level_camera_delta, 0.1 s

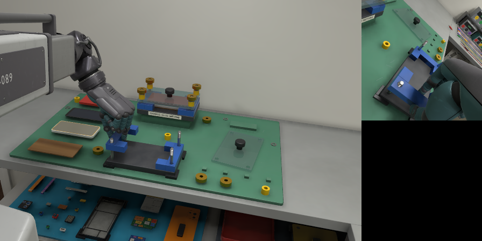R -132 464 774, -6 100 -2, 97 5 -25, 2, tips 16 31 122, 16 63 122, 7 33 70, -8 29 64, -17 31 57. Base. Camera 536, 3 47 88, 100 -5 0

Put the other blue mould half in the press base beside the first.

R500505500500500500498t502515495i502488497m500500500r500500499l501500501
